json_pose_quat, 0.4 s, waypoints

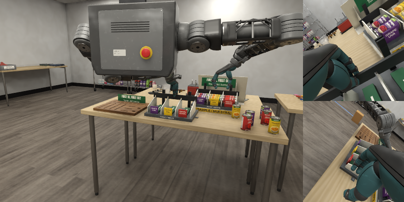R 372 -398 237, 0 0 -100, 14 99 0, 49, tips 15 15 124, 21 79 126, 4 79 125, -13 79 122. L 586 -109 129, 11 -4 -99, -98 16 -12, 0, tips 15 -39 124, 23 -53 125, 6 -53 125, -10 -43 55. Base. Camera -834 -244 431, 95 21 -24, 21 -98 0
{"right": {"position": [0.372, -0.398, 0.237], "rotation": [0.000, 0.072, 0.997, 0.000], "gripper": 0.049, "thumb": [0.015, 0.015, 0.124], "index": [0.021, 0.079, 0.126], "middle": [0.004, 0.079, 0.125], "ring": [-0.013, 0.079, 0.122]}, "left": {"position": [0.586, -0.109, 0.129], "rotation": [0.030, -0.646, 0.761, -0.052], "gripper": 0.000, "thumb": [0.015, -0.039, 0.124], "index": [0.023, -0.053, 0.125], "middle": [0.006, -0.053, 0.125], "ring": [-0.010, -0.043, 0.055]}, "base": [0.000, 0.000, 0.000]}

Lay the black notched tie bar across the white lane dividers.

{"left": {"position": [0.586, -0.109, 0.118], "thumb": [0.021, -0.080, 0.100], "index": [0.018, -0.031, 0.113], "middle": [0.004, -0.032, 0.112]}}
